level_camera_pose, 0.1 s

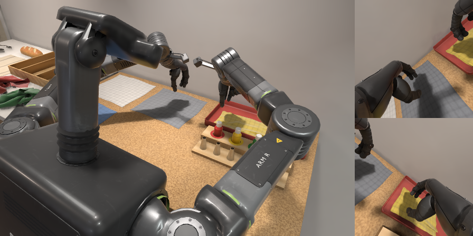R 194 466 812, 1 100 2, 47 -3 88, 36, tips 15 22 124, 24 72 125, 6 72 125, -10 40 66, -22 39 60. L 20 463 916, 2 100 2, -60 3 -80, 36, tips 15 -21 124, 23 -72 126, 7 -73 126, -10 -40 67, -22 -39 60. Base. Camera 1380, 2 56 83, 100 -3 0
R548617453501600502547497588036t500500500i500500500m500500500r500500500l500500500 L505616479502600502440503420036t500500500i500500500m500500500r500500500l500500500 B500500500

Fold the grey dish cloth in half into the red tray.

R539618459501600501547498588035t500501500 L496618486501600501439502420036
